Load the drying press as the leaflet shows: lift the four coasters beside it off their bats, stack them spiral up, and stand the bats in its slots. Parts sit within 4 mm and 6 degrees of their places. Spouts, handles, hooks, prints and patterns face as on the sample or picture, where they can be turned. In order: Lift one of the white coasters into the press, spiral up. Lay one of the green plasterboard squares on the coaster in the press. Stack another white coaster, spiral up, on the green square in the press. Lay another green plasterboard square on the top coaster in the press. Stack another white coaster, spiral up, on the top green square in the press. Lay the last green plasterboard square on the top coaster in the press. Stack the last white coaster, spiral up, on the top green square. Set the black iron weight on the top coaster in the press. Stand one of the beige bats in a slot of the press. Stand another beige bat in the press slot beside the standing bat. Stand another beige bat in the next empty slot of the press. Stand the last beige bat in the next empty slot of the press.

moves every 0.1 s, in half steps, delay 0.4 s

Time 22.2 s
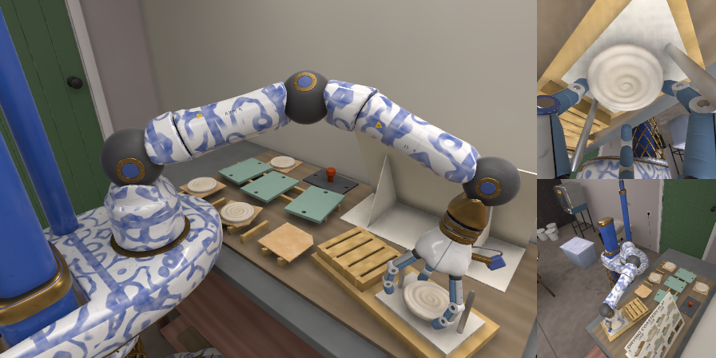C528 R559624364473596502441485421096t500437646i551531647m459523647e512542406

R498508500t500506501i494494500
R498510500t500502500i498498500m500501500
R498508500500502498500t500499500i501500500m498501500
R498504500t500498499i502500500m497501500
Rt500498499i502501500m497501500
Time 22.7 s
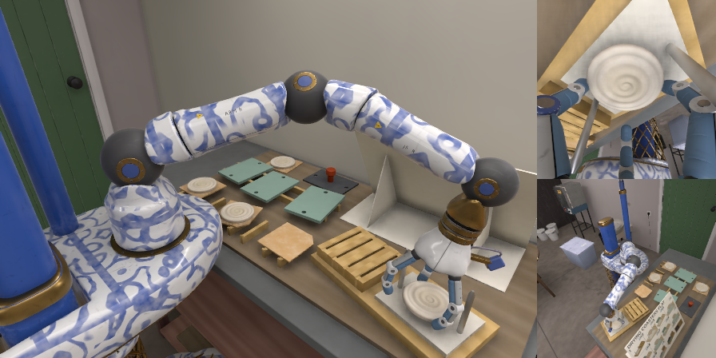C528 R559624365473596502441486421097t500437647i551530647m459523647e512542406

R500498500t500498500i502501500m497502500
Rt500496500i505503500m491506500
Rt500494500i509504500m484509500
Rt500497500i506503500
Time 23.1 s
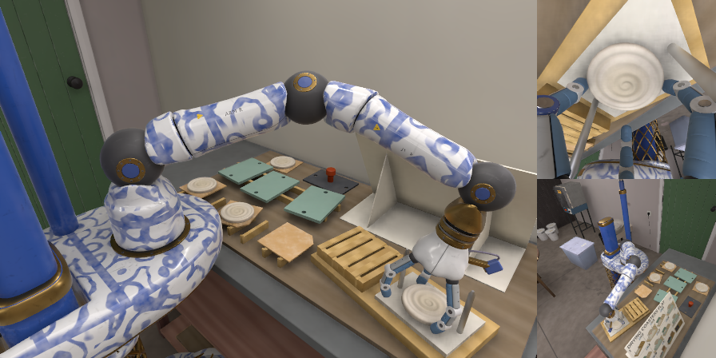C528 R559626365474597503440486421100t500436646i553531647m458524647e512542406

Rt500500501i502501500
Ri499499500
Rt500503500i497498500m501500500
R500492500t500499500i501500500m498502500
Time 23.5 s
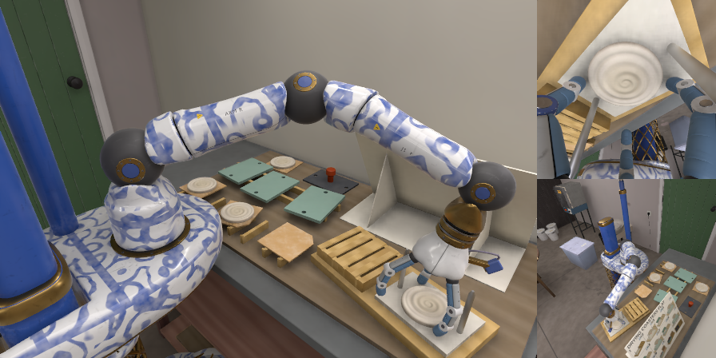C528 R559626364474597503440486421118t500430646i559535647m446531647e512542406

R500480500500498500500
R500458500502496500500m498501500
R500436502502496498500
R498434504502496498500
R495448508
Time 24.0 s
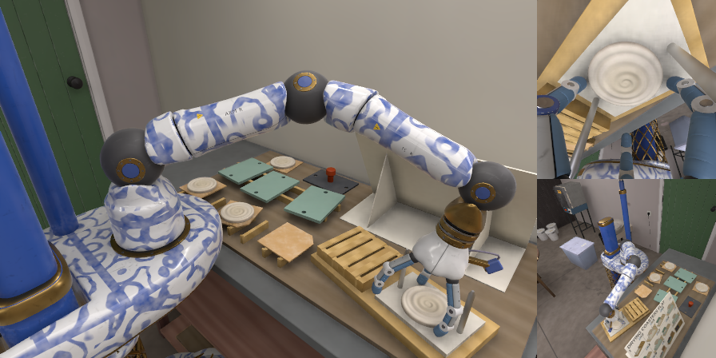C528 R559626364474597503440486421119t500432647i559534647m441534647e511542406

R486470515500498500500
R475484525500498500500
R461490544502492498500t500494500i505503500m495503500e474468552
R449494561504486496500t500492500i508505500m492505500
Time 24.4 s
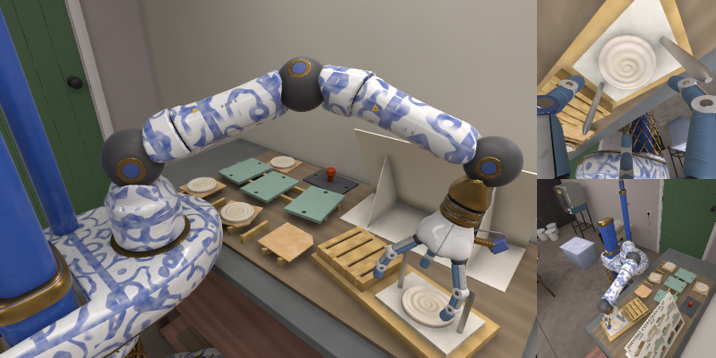C528 R559616365475597503442487420124t500430647i560535647m440535647e509535407

R438494576507480495500t500492500i507504500m493504500
R433494583507476495500
R434496589509472493500
R436498592509470493500
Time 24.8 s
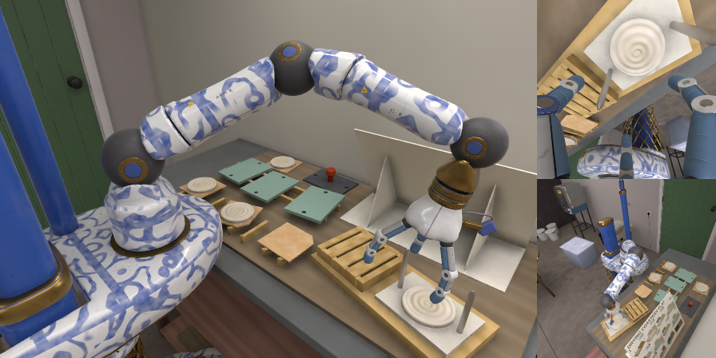C528 R554610370476597503444489418127t500428647i562536647m438536647e505529413

R436500592509468491500e424450548
R438500594509468491500
R440502594509466491500
R442502594507464491500
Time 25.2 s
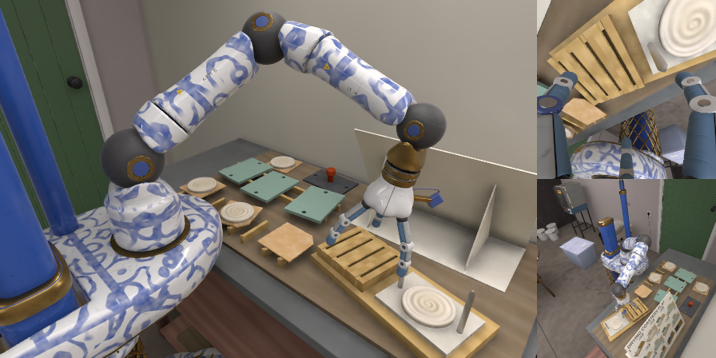C528 R540609387480598505459496409142t500420647i569540647m431540647e492516427

R444504595507462489500
R443504597507462487500
R443506597507462487500
R445506597507460487500
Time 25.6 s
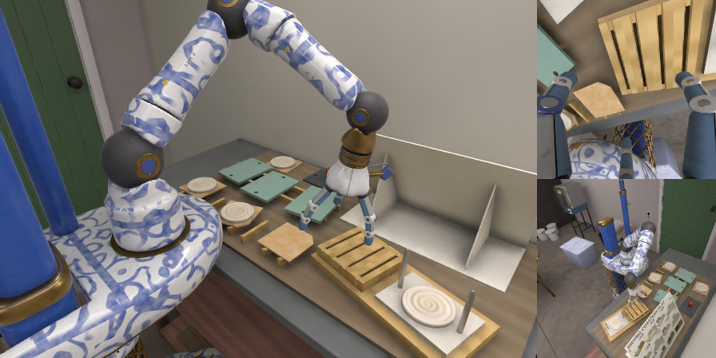C528 R527610407486599507482504402142t500420647i569540647m431540647e476505436

R447508599507460489500e441480504
R449508597505460487500
R449508599503460486500
R449508599503460486500
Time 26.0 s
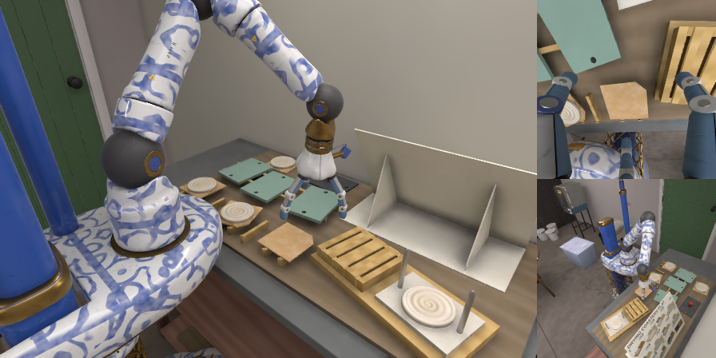C528 R516611427493599509510509401142t500420647i569540647m431540647e460497437

R451510599503460486500
R453512600503460486500
R453512602503462486500
R455512602501464486500
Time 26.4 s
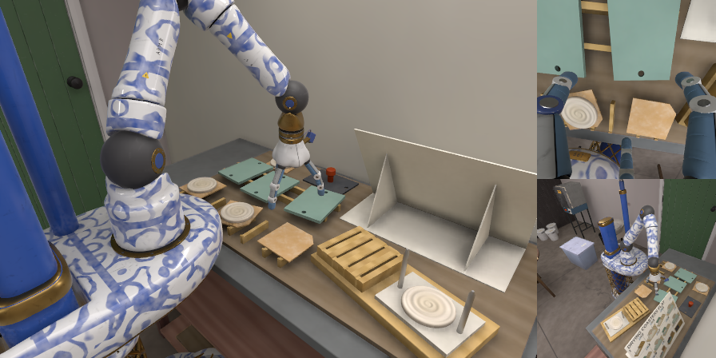C528 R505613448500599511540510409142t500420647i569540647m431540647e448493438

R457512602501464486500
R459514602501464486500
R461514602501466486500e459532542
R463516605499470488500e459540546
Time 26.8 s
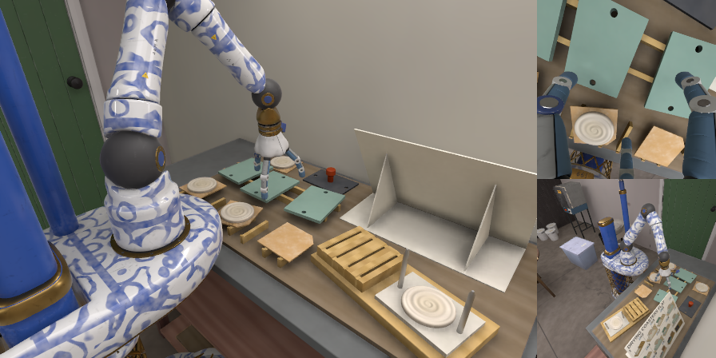C528 R497615467506599513562506422142t500420647i569540647m431540647e440494442

R467518605499472488500e465544547
R473518606499474490500
R479518600499476490500
R486520591499480492500
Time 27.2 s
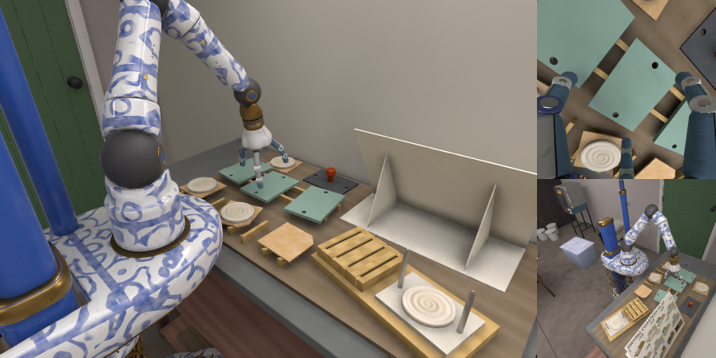C528 R487618492513598515582498443142t500420647i569540647m431540647e432499450

R493516570501484494500
R499510546502490496500
R503504525
hold
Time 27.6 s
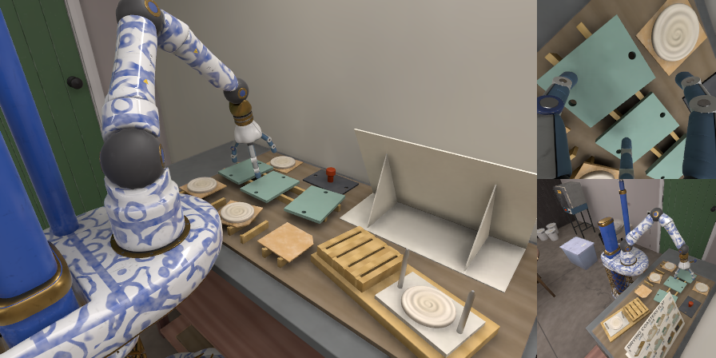C528 R481621514518597516591490460142t500420647i569540647m431540647e425510460

hold
R500500498
hold
R500500500
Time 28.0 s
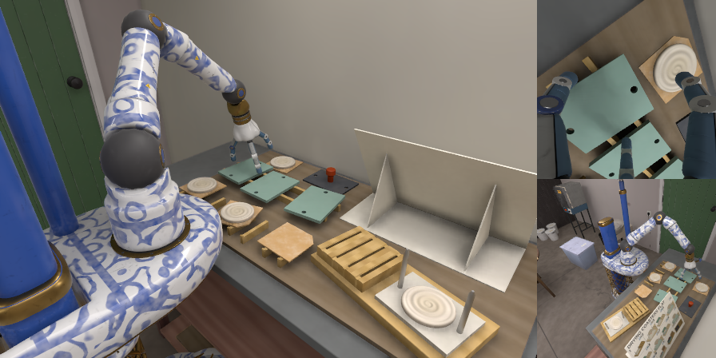C528 R480624525520596518594487468142t500420647i569540647m431540647e424517465

R500502500
R500510502498500498500
R500516502
R500522502
R502520500t500504500i497498500m503499500
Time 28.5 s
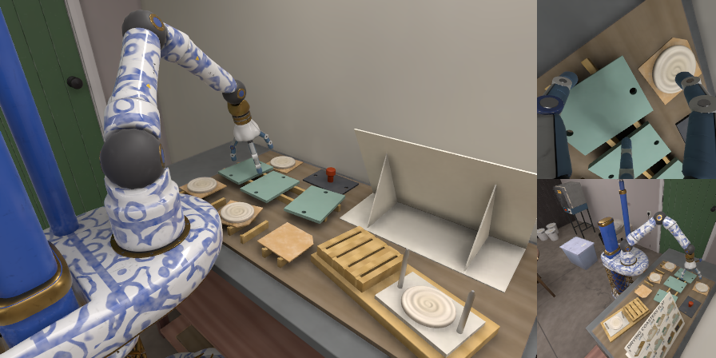C528 R480624525520596518594487468142t500420647i569540647m431540647e424516465

R500512498t500509500i492496500m507496500
R498504498t500512500i490494500m510494500
Rt500505500i500500501m500499500
R498500498t500501502i499499502m504496503
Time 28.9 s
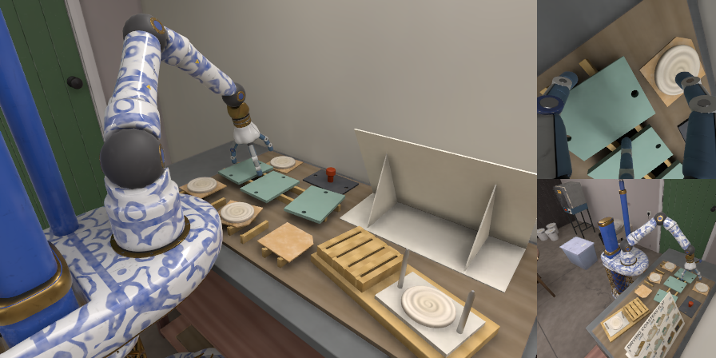C528 R480627526521596517594486468142t500420647i569540647m431540647e424519466

Rt500503503i494496503m509492504
R498500498t500504502m511492504
Rt500507501i492496501m510493502
Rt500508501m508493501
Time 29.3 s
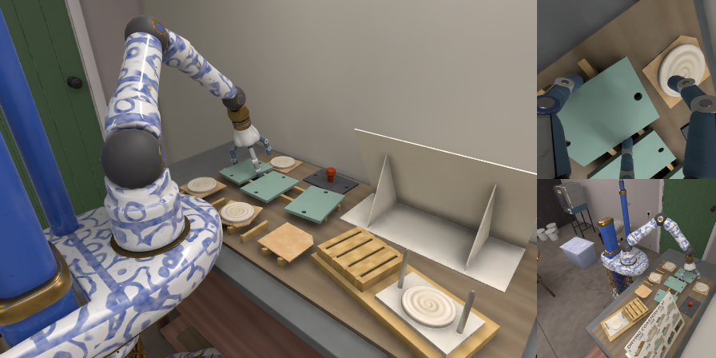C528 R480629526521596517594486468129t500428646i561535647m436539646e425519467

Rt500508501m507492501
Rm506491501
hold
Ri499499500m506490502
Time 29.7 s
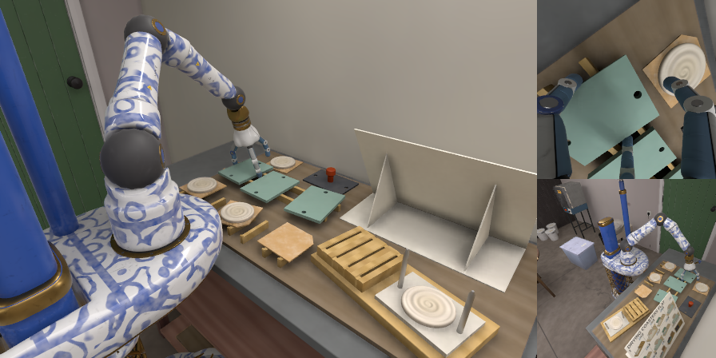C528 R480629525521596517594486468123t500427648i555532650m439538648e424519467

R500492500
R500480500
R500470500500498500500
R500464498m506489502
R507468489498496500500
R515476473
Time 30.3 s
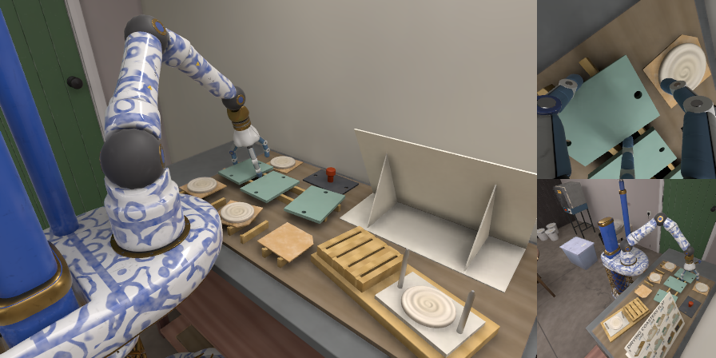C528 R480629525521596518594486468121t500427647i552530650m439538647e424519466

R527480451498494500500
R538476428498490500500
R548472413496484500500
R552472407494480499500
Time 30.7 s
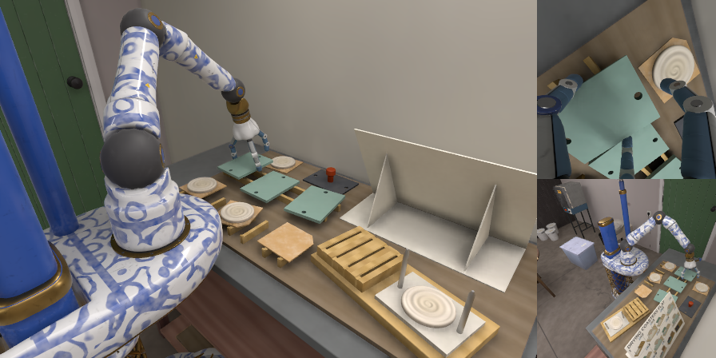C528 R480622524520596518594486470121t500427647i552530650m438537647e424515464

R553472403494478501500e543456452
R553474401492476501500e544460450
R555474401492476501500e548462447
R555476401494474501500e548466445
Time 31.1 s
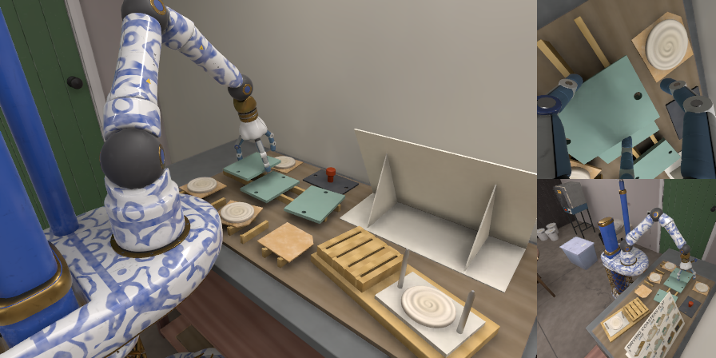C528 R487618510519596518596485477121t500427647i552530650m437537647e430506456

R555476399494472501500
R555478399492472501500
R555480401492472501500
R553480401494470501500
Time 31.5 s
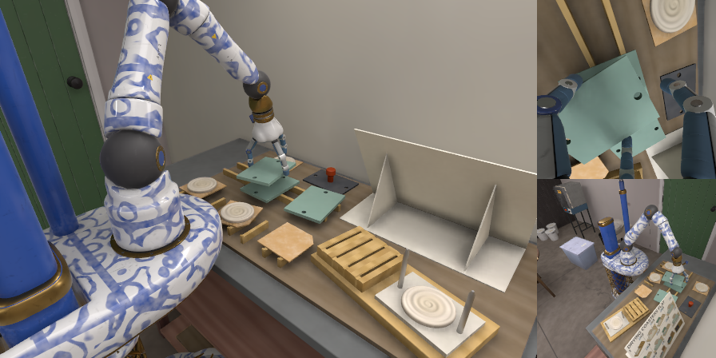C528 R498612490516597516599484494121t500427647i552530650m437537647e440496445

R553480401494468501500
R555480401494468501500
R555482401494468501500
R555484399494470501500
